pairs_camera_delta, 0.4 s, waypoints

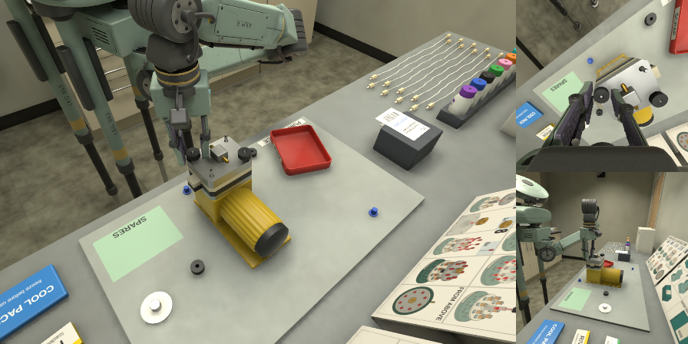R -121 -42 570, -2 67 74, 99 -8 9, 30. Base. Camera 574, 2 -67 -74

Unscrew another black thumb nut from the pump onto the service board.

position x=-1 y=+0 z=+0 rotation rx=-1.1 ry=+38.4 rz=+42.0 | base forward=+0 left=+0 turn_left=+0.0
